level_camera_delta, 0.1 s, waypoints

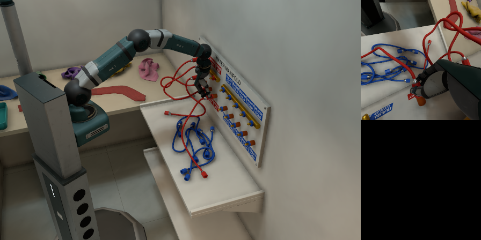R 136 1039 1621, 47 79 -39, -55 61 57, 16, tips 22 33 126, 23 66 129, 5 60 128. Base. Camera 2046, 0 59 81, 100 0 0

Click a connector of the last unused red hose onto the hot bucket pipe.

R509498501501500498485t484509492i497481495m500484492
